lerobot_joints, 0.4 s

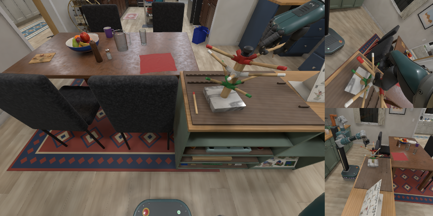R joints 117 60 -94 62 131 -104 -83, 529 -355 331, 14 2 -99, -10 100 0, 11, tips 17 29 106, 18 65 108, 7 43 74, -10 40 66, -21 39 60. Torso joints 617. Base. Head 0 50. Camera 130 -5 534, 64 0 -77, 0 -100 0
{"j1.pos": 116.7, "j2.pos": 59.6, "j3.pos": -93.8, "j4.pos": 61.9, "j5.pos": 131.5, "j6.pos": -103.8, "j7.pos": -83.2, "grip.pos": 11, "thumb_x.pos": 17.5, "thumb_y.pos": 28.6, "thumb_z.pos": 106.3, "index_x.pos": 17.5, "index_y.pos": 65.5, "index_z.pos": 108.1, "middle_x.pos": 6.7, "middle_y.pos": 43.5, "middle_z.pos": 73.7, "ring_x.pos": -9.7, "ring_y.pos": 39.9, "ring_z.pos": 66.1, "little_x.pos": -21.2, "little_y.pos": 39.1, "little_z.pos": 59.7, "t1.pos": 617.1, "forward.pos": 0.0, "left.pos": 0.0, "turn_left.pos": 0.0, "pan.pos": 0.0, "tilt.pos": 50.0}

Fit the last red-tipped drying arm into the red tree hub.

{"j1.pos": 116.7, "j2.pos": 59.8, "j3.pos": -94.0, "j4.pos": 62.2, "j5.pos": 131.6, "j6.pos": -103.6, "j7.pos": -83.3, "grip.pos": 11, "thumb_x.pos": 17.4, "thumb_y.pos": 27.7, "thumb_z.pos": 106.3, "index_x.pos": 17.6, "index_y.pos": 65.1, "index_z.pos": 108.0, "middle_x.pos": 6.7, "middle_y.pos": 43.5, "middle_z.pos": 73.9, "ring_x.pos": -9.8, "ring_y.pos": 39.9, "ring_z.pos": 66.1, "little_x.pos": -21.0, "little_y.pos": 39.1, "little_z.pos": 59.9, "t1.pos": 639.1, "forward.pos": 0.0, "left.pos": 0.0, "turn_left.pos": 0.0, "pan.pos": -0.2, "tilt.pos": 50.0}
